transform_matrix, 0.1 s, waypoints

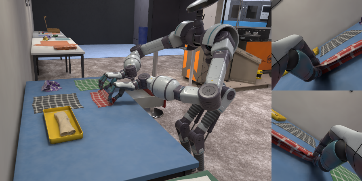R 794 -143 883, 59 -2 -81, 81 -1 59, 0, tips 21 51 152, 28 69 154, 6 65 153. L 799 85 884, 59 0 -81, -81 0 -59, 0, tips 21 -45 154, 29 -63 155, 4 -58 153. Base. Camera 1196 1431 1433, -37 -87 -33, -93 38 4
right matrix: 0.017 0.805 0.593 0.794 1.000 -0.008 -0.017 -0.143 -0.009 0.593 -0.805 0.883; gripper: 0.000; thumb: 0.021 0.051 0.152; index: 0.028 0.069 0.154; middle: 0.006 0.065 0.153
left matrix: 0.003 -0.809 0.587 0.799 -1.000 -0.002 0.002 0.085 -0.001 -0.587 -0.809 0.884; gripper: 0.000; thumb: 0.021 -0.045 0.154; index: 0.029 -0.063 0.155; middle: 0.004 -0.058 0.153
base: 0.000 0.000 0.000

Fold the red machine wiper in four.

right matrix: 0.017 0.810 0.587 0.794 1.000 -0.007 -0.019 -0.144 -0.011 0.587 -0.810 0.884; thumb: 0.022 0.048 0.151; index: 0.029 0.071 0.152; middle: 0.006 0.074 0.153
left matrix: 0.004 -0.816 0.578 0.799 -1.000 -0.002 0.004 0.086 -0.002 -0.578 -0.816 0.884; thumb: 0.023 -0.049 0.151; index: 0.030 -0.070 0.155; middle: 0.006 -0.071 0.153
